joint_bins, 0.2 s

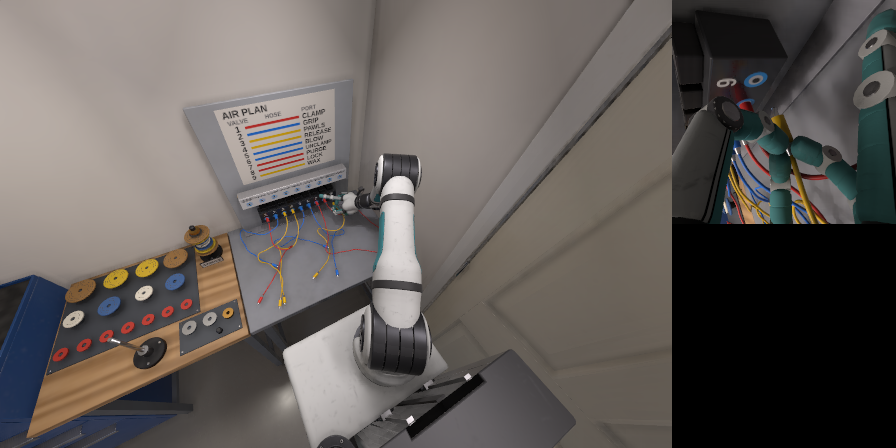R joints 33 62 86 89 50 87, 723 -203 78, 70 45 -55, -71 41 -57, 7, tips 0 -8 129, 95 -31 143, 10 9 133, -10 8 132, -96 -31 143. Torso joints 798. Base. Camera 12 150 880, 57 -29 -77, -45 -89 0

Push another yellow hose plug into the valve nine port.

128 128 128 128 128 128 0 128 128 128 128 128 128 128 128 128 128 128 128 128 128 128 128 128 128 128
